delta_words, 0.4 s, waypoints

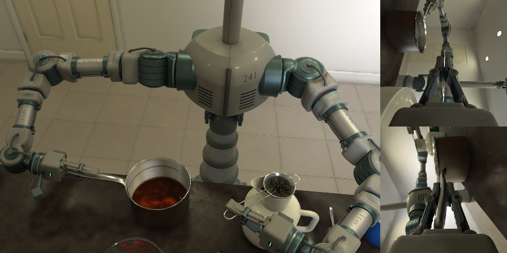R -273 792 605, 98 19 -11, -18 98 2, 13. L 96 697 437, -80 -1 60, 0 -100 -1, 1. Base. Camera 905, 0 71 71, 100 0 0

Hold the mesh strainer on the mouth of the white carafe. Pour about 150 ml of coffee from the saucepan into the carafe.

R left 1 up 31 tipaway 0 close 13 L down 1 tipnear 1 tipleft 1 close 1 B500500500
